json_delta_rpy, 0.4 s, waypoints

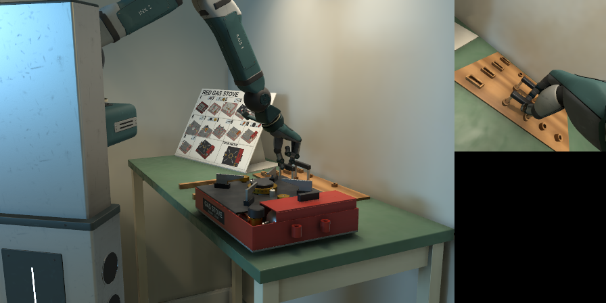R 484 -415 71, 7 5 -100, 61 -80 0, 0, tips 15 37 124, 16 59 125, 7 44 65. Base. Camera -895 -568 383, 95 23 -19, 23 -97 -1

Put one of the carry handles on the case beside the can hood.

{"arm": {"position": {"x": 0.0, "y": -0.3, "z": 24.6}, "rotation": {"roll": -0.1, "pitch": 0.1, "yaw": -0.1}, "thumb": {"thumb_x": 0.8, "thumb_y": 9.6, "thumb_z": -3.2}, "index": {"index_x": 1.4, "index_y": -9.4, "index_z": -3.3}, "middle": {"middle_x": 0.0, "middle_y": 0.0, "middle_z": -2.2}}, "base": {"forward": 0.1, "left": 0.0, "turn_left": 0.0}}
